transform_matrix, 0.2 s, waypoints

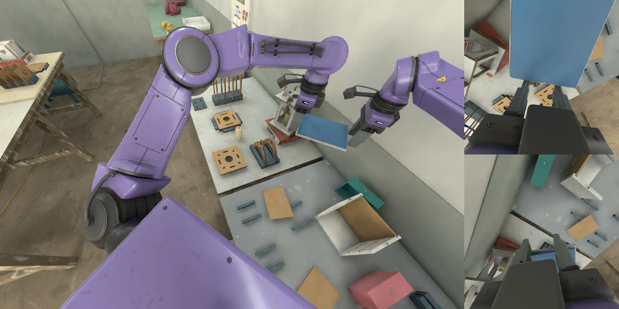R 618 -105 304, 1 -1 -100, -99 -13 -1, 44. L 594 83 305, 1 2 -100, -99 -13 -1, 45. Base. Camera 111 40 688, 48 32 -81, 55 -83 0
right matrix: 0.129 -0.992 0.008 0.618 -0.992 -0.129 -0.008 -0.105 0.009 -0.007 -1.000 0.304; gripper: 0.044
left matrix: 0.131 -0.991 0.007 0.594 -0.991 -0.131 0.017 0.083 -0.016 -0.009 -1.000 0.305; gripper: 0.045
base: 0.000 0.000 0.000

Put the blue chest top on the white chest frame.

right matrix: 0.131 -0.991 0.006 0.617 -0.991 -0.131 0.005 -0.101 -0.004 -0.006 -1.000 0.305
left matrix: 0.131 -0.991 0.009 0.593 -0.991 -0.131 0.002 0.079 -0.001 -0.009 -1.000 0.306; gripper: 0.044
